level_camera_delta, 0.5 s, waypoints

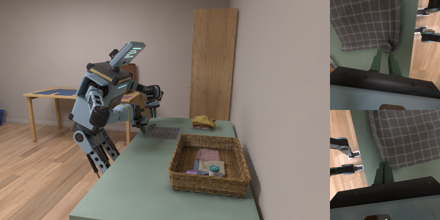R -145 583 1624, 27 87 42, 96 -21 -20, 2. L -82 524 1805, 14 99 -4, -86 14 49, 19. Base. Camera 622, 0 25 97, 100 -1 0

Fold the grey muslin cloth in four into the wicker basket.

R500500500500500500498 L502491506502543497504 B500500500
